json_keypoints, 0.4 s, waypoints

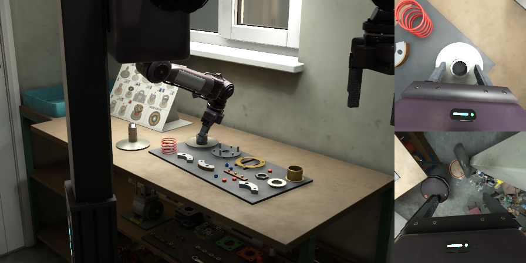R 344 -495 1227, 0 0 -100, 0 -100 0, 110. L 386 525 845, -31 21 -93, 56 83 0, 70. Base. Camera -236 -1201 1466, 31 90 -31, 94 -33 0
{"right": {"points": [343.8, -494.7, 1346.9, 343.5, -429.6, 1227.0, 343.5, -559.6, 1226.9]}, "left": {"points": [423.1, 499.5, 956.6, 411.3, 561.6, 845.3, 360.9, 487.7, 845.4]}, "base": [0.0, 0.0, 0.000]}

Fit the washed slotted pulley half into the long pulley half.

{"right": {"points": [343.5, -494.7, 1347.0, 343.3, -429.6, 1227.0, 343.4, -559.6, 1226.9]}, "left": {"points": [422.4, 499.1, 953.7, 410.8, 561.4, 842.4, 360.3, 487.5, 842.3]}, "base": [0.0, -0.1, 0.000]}
